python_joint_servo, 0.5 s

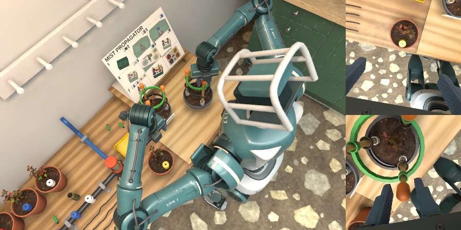R joints 117 35 -97 123 -66 86 -51, 325 -91 300, -1 0 -100, -68 -73 0, 34. L joints 134 69 -89 123 129 -115 63, 280 280 422, 0 0 -100, 0 -100 0, 110. Torso joints 427. Base. Camera -17 431 1258, 33 -29 -90, -77 -64 -7
right.servo_j([2.047, 0.607, -1.687, 2.142, -1.145, 1.496, -0.898])
right.gripper.move(0.034)
left.servo_j([2.334, 1.201, -1.547, 2.140, 2.246, -2.006, 1.100])
left.gripper.move(0.110)
torso.move(0.427)
base.move(0.000, 0.000, 0.000)

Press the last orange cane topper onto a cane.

right.servo_j([2.145, 0.556, -1.588, 2.050, -0.995, 1.597, -0.896])
right.gripper.move(0.060)
left.servo_j([2.334, 1.201, -1.547, 2.139, 2.247, -2.007, 1.100])
